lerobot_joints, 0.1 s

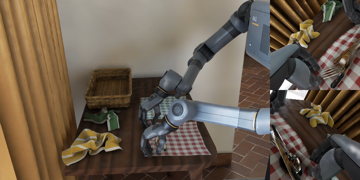R joints 36 29 -64 93 13 -61 60, 574 -5 17, 1 0 -100, 97 25 1, 15, tips 17 30 123, 25 61 125, 6 63 124, -14 60 121. L joints 19 49 -45 103 26 -49 38, 575 199 17, 1 -1 -100, -96 27 -1, 13, tips 16 -31 124, 25 -62 125, 6 -60 125, -14 -58 122. Torso joints 660. Base. Camera 647 1064 648, -1 -92 -40, -100 3 -4
{"right_j1.pos": 35.8, "right_j2.pos": 29.1, "right_j3.pos": -64.1, "right_j4.pos": 92.8, "right_j5.pos": 12.6, "right_j6.pos": -60.6, "right_j7.pos": 60.1, "right_grip.pos": 16, "right_thumb_x.pos": 16.7, "right_thumb_y.pos": 29.9, "right_thumb_z.pos": 123.4, "right_index_x.pos": 24.7, "right_index_y.pos": 60.9, "right_index_z.pos": 125.0, "right_middle_x.pos": 5.6, "right_middle_y.pos": 62.7, "right_middle_z.pos": 124.3, "right_ring_x.pos": -13.8, "right_ring_y.pos": 60.3, "right_ring_z.pos": 121.3, "left_j1.pos": 19.3, "left_j2.pos": 49.3, "left_j3.pos": -45.3, "left_j4.pos": 102.5, "left_j5.pos": 26.0, "left_j6.pos": -49.0, "left_j7.pos": 38.4, "left_grip.pos": 14, "left_thumb_x.pos": 16.4, "left_thumb_y.pos": -31.5, "left_thumb_z.pos": 123.6, "left_index_x.pos": 24.9, "left_index_y.pos": -62.0, "left_index_z.pos": 124.6, "left_middle_x.pos": 5.6, "left_middle_y.pos": -60.4, "left_middle_z.pos": 124.6, "left_ring_x.pos": -13.6, "left_ring_y.pos": -58.3, "left_ring_z.pos": 121.5, "t1.pos": 659.7, "forward.pos": 0.0, "left.pos": 0.0, "turn_left.pos": 0.0}

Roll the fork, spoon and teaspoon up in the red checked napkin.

{"right_j1.pos": 35.4, "right_j2.pos": 29.2, "right_j3.pos": -64.3, "right_j4.pos": 93.0, "right_j5.pos": 12.5, "right_j6.pos": -60.7, "right_j7.pos": 60.2, "right_grip.pos": 8, "right_thumb_x.pos": 16.7, "right_thumb_y.pos": 33.9, "right_thumb_z.pos": 123.3, "right_index_x.pos": 23.7, "right_index_y.pos": 54.9, "right_index_z.pos": 124.0, "right_middle_x.pos": 5.6, "right_middle_y.pos": 58.7, "right_middle_z.pos": 124.3, "right_ring_x.pos": -12.8, "right_ring_y.pos": 54.3, "right_ring_z.pos": 121.3, "left_j1.pos": 18.7, "left_j2.pos": 49.5, "left_j3.pos": -45.3, "left_j4.pos": 102.7, "left_j5.pos": 25.7, "left_j6.pos": -48.7, "left_j7.pos": 38.5, "left_grip.pos": 4, "left_thumb_x.pos": 16.4, "left_thumb_y.pos": -36.4, "left_thumb_z.pos": 123.6, "left_index_x.pos": 24.9, "left_index_y.pos": -57.1, "left_index_z.pos": 124.6, "left_middle_x.pos": 5.6, "left_middle_y.pos": -55.5, "left_middle_z.pos": 124.6, "left_ring_x.pos": -12.6, "left_ring_y.pos": -52.3, "left_ring_z.pos": 120.5, "t1.pos": 659.3, "forward.pos": 0.0, "left.pos": 0.0, "turn_left.pos": 0.0}
